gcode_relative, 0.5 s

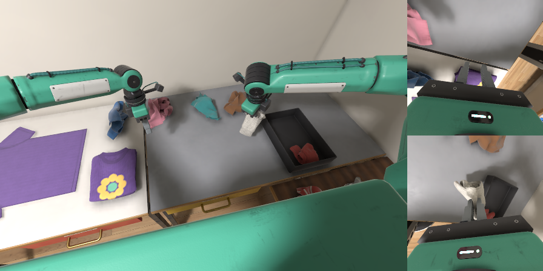R 548 -316 1007, 21 -30 -93, 53 -77 37, 8. L 596 110 962, -20 -5 -98, -96 -20 20, 29. Base. Head -12 54. Camera 128 -16 1509, 57 -12 -81, -21 -98 0

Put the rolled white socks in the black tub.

T1 G91 G1 X7.0 Y-82.5 Z-1.0 A-0.2 B0.0 C-15.4 S6.1
